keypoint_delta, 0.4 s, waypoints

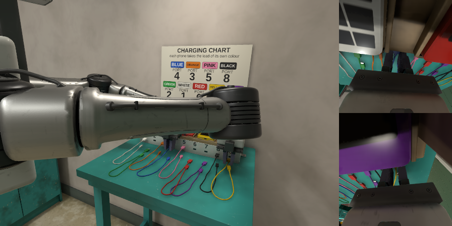R 243 349 658, 1 100 3, 91 0 -42, 15. L 11 349 771, 1 100 3, 90 1 -43, 15. Base. Camera 383, 1 24 97, 100 -3 0

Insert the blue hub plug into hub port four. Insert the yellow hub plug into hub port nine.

R503500505513500494486499506 L503500506486500506513500493 B500500500
